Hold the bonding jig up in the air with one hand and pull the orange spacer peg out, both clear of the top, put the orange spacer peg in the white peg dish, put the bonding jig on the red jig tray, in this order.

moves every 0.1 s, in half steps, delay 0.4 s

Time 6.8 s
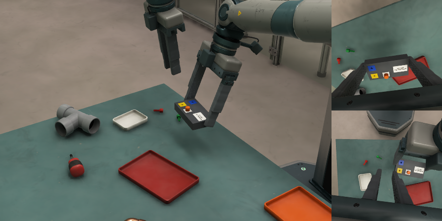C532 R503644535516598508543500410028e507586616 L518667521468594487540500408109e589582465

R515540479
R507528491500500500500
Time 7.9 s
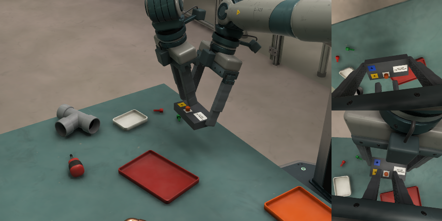C532 R512656520523597511544500410028e518595595 L518667521469594486543501410109e588581465

hold
L500496504
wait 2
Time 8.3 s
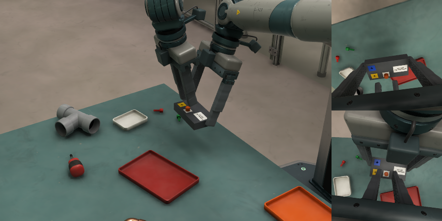C532 R512656520523597511544500410028e518595595 L518667521469594486543501410109e588581465

hold
R501502504
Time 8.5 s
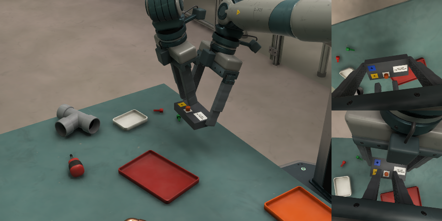C532 R512656520523597511544500410028e518595595 L518667521469594486543500410109e588582466

R501510504499500498500
R501522504501502497500
R501530504
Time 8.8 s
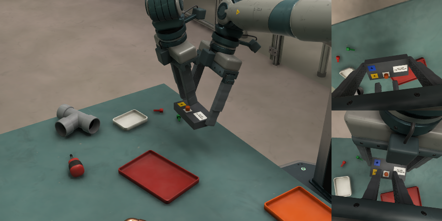C532 R512656520523597511544500410028e518595595 L518667521469594486543501410109e588581466

R501530502
R501524502502502499500
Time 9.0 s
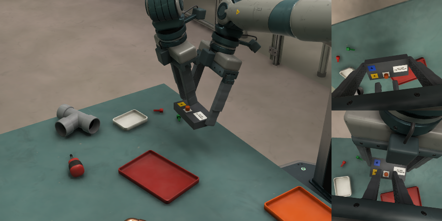C532 R512657520523597511544500410028e518595595 L518667521469594486543501410109e588581466

R501514504
R501506504
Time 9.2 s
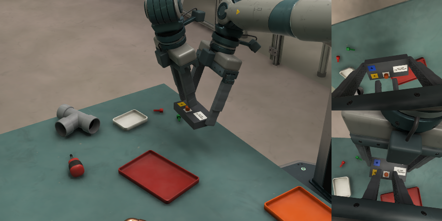C532 R512658520524596512544500410028e518596595 L518667521469594486543501410109e588581466

hold
R501498504500500500472
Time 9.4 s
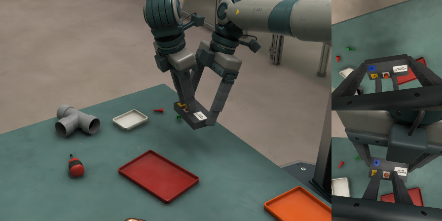C532 R512661520524596512543500410028e518597595 L518667521469594486543501410109e588581466

R501498504
hold
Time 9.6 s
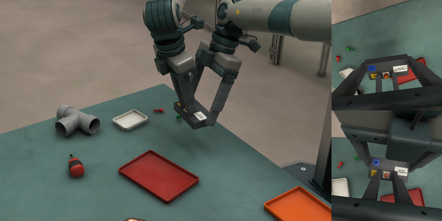C532 R512662520525596512543501410028e518598594 L518667521469594486543501410109e588581466

hold
hold
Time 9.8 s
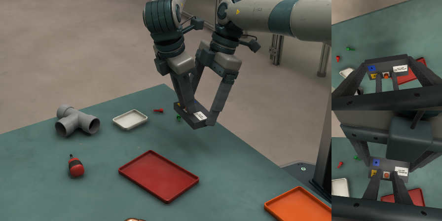C532 R512662520525596512543501410011e518598594 L518667521469594486543500410109e588581466

hold
R501494504
R501492504
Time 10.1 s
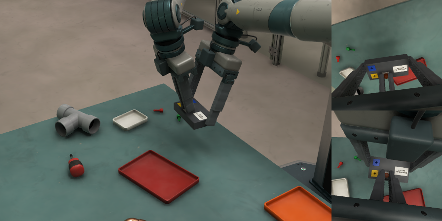C532 R512662520525596512543501410010e518598594 L518667521469594486543501410109e588581466

R501484504
R503476503
R503466503
R503462501
R501464502
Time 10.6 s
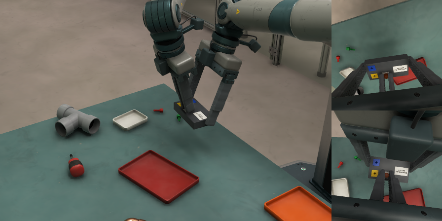C532 R512662520524596513543501410010e518598594 L518667521469594486543501410109e588581466

R501468502
R501474504
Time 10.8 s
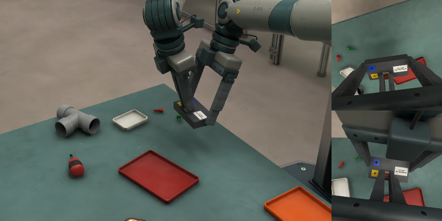C532 R512660520524596512543501410010e518597594 L518667521469594486543501410109e588581466

R501482504
hold
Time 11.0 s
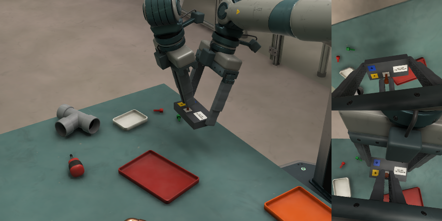C532 R512658520525596512543501410010e518596594 L518667521469594486543500410109e588581466

R501494504
hold
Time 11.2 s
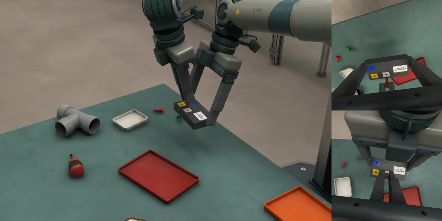C532 R512655520525596512543501410010e519594594 L518667521469594486543501410109e588581466

hold
R497498510
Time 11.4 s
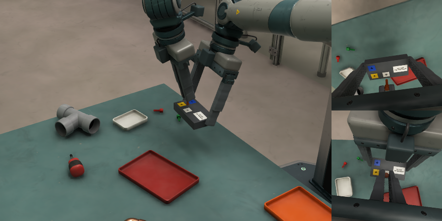C532 R512654520525596512543501410010e519594594 L518667521469594486543501410109e588581466

R490498517
R475498529497500503500
R459498542494498507500
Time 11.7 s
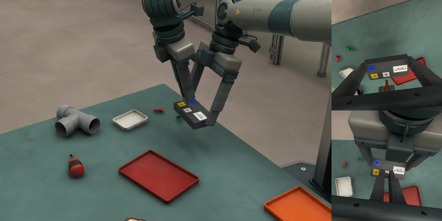C532 R512654520525596513543501410010e519593594 L518667521469594486543501410109e588581466

R442498555491498514500
R431500564485496523500
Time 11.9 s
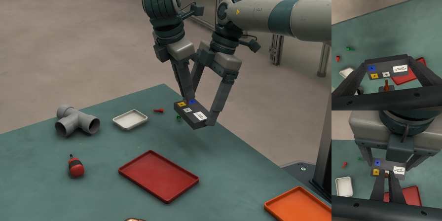C532 R511654520525596513543501410010e519593594 L518667521469594486543501410109e588581466

R423504567482496531500
R419512568478494537500
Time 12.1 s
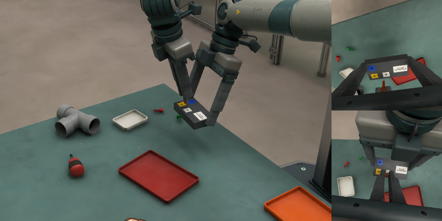C532 R508654523523597512543500410010e516593598 L518667521469594486543501410109e588581466

R417524567477494539500
R417536567475494540500e453504626
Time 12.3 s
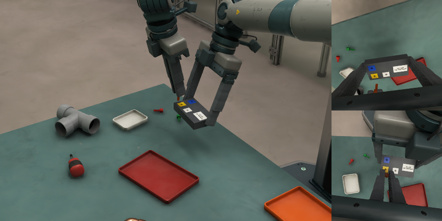C532 R503654527518598509544500410010e512593605 L518667521469594486543501410109e588581466

R419548566476494542500e460514628
R421556566476494542500
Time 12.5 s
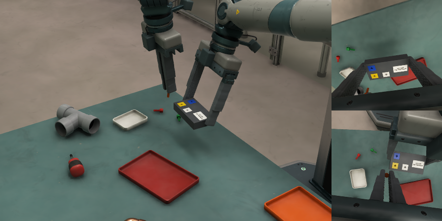C532 R497655533508600504545499411010e507592614 L518667521469594486543501410109e588581466

R427562559476492542500 L503498501498498501500
R435564549476492542500
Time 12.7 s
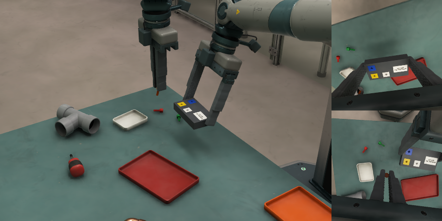C532 R490657538497600497547499412010e503592624 L518667521469594486543501410109e588581466

R451564534476492542500
R467562520474494543500 L501496502500500500500
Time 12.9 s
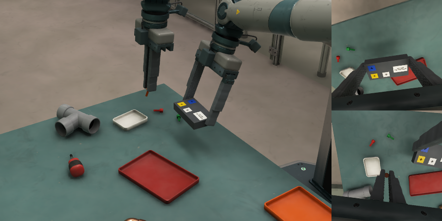C532 R483662543486599491548499412010e500593634 L518667521469594486543501410109e588581466

R480560508474494543500
R489558500476494542500
